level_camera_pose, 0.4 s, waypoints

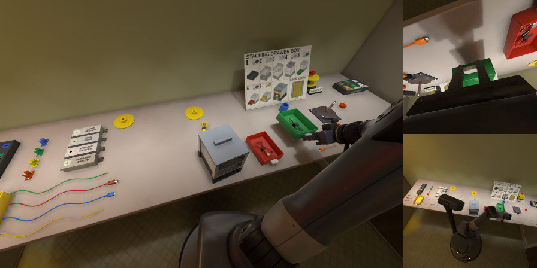R 471 521 415, -18 81 56, -96 -1 -29, 31. Base. Camera 613, 0 77 64, 100 0 0
R618630354482581556404499471031 B500500500

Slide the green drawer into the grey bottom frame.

R618630354482580557404499471000 B459556500
